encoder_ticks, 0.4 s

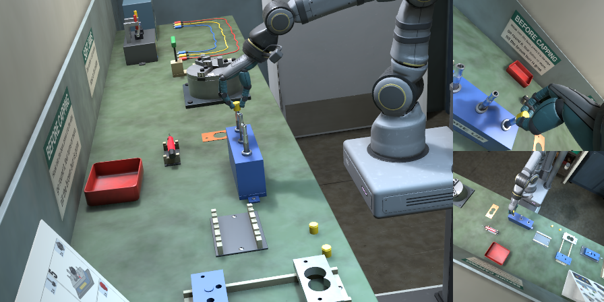R joints 34 -17 35 118 6 38 7, 450 37 162, 3 1 -100, 99 -13 3, 8, tips 14 27 104, 18 48 105, 4 48 106. Torso joints 465. Base. Camera 530 1400 685, -3 -90 -42, -99 8 -11
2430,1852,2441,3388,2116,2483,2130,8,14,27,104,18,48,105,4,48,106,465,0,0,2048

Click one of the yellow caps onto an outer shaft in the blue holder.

2432,1859,2449,3397,2109,2473,2138,0,16,54,91,16,31,97,4,36,99,464,0,0,2048
